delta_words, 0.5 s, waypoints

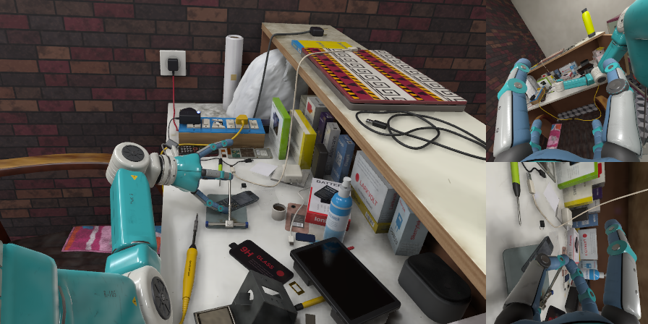R -5 455 707, 87 30 39, 50 -52 -69, 0, tips 0 -5 121, 75 0 122, 0 5 122, -72 0 123. L -566 201 392, 97 7 22, 23 -31 -92, 126, tips 0 73 123, 73 0 123, 0 -73 123, -73 0 123. Camera 528, 3 51 86, 100 -7 0

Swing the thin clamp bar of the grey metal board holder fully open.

R right 1 down 3 near 3 tipaway 4 cw 2 open 1i500500500r500500500 L right 0 tipaway 0
